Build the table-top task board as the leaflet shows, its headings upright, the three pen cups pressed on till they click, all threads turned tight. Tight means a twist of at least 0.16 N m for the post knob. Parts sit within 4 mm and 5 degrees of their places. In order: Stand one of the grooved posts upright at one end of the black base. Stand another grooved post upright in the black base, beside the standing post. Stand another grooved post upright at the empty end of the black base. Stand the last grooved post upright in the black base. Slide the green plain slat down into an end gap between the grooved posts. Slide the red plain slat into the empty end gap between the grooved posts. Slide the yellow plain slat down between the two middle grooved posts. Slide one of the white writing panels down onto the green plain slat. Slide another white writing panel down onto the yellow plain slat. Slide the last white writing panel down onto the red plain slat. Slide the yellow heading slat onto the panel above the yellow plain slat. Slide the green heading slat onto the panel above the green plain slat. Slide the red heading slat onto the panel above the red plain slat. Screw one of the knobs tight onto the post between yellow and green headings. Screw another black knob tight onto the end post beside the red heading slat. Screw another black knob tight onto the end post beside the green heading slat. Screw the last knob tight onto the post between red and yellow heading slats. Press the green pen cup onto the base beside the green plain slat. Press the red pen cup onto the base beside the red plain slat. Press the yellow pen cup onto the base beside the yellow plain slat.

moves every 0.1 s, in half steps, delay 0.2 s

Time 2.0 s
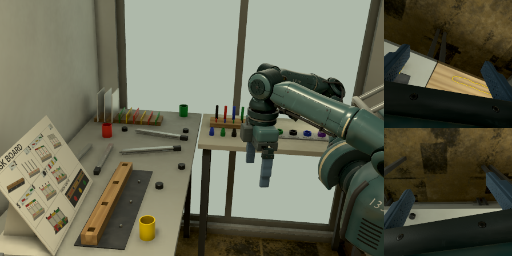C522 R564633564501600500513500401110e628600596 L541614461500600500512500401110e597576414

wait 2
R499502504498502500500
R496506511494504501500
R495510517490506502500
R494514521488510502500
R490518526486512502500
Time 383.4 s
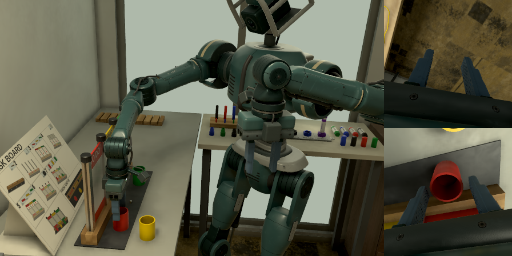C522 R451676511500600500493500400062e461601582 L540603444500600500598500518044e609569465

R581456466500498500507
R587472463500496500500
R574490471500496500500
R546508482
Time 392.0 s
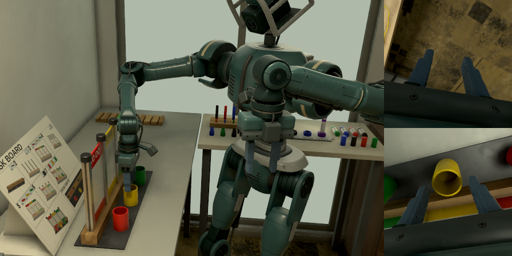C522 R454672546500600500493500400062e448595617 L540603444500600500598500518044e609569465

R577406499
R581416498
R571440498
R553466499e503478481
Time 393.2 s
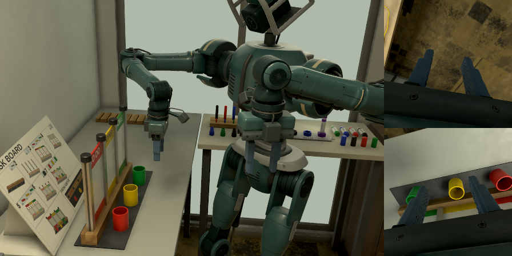C522 R478644545500600501492501400062e447582613 L540603444500600500598500518044e610568465

hold
hold
hold
hold
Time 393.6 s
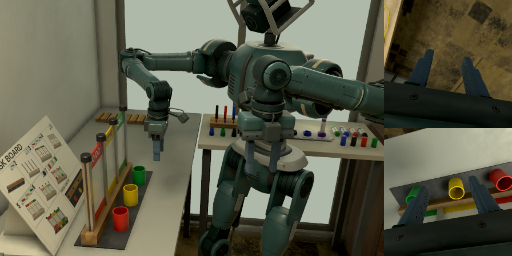C522 R478644545500600501492501400062e447582614 L540603444500600500598500518044e610568465

done
